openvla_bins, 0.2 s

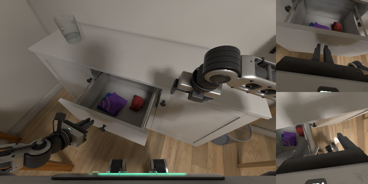R 186 12 432, 7 32 94, 94 28 -17, 99. L -225 138 528, 33 -20 92, 90 35 -25, 12. Base. Head 0 54. Camera 1250, 0 -58 -81

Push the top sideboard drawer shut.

134 128 125 127 127 120 229 130 130 130 128 128 127 28 128 128 128 128 128
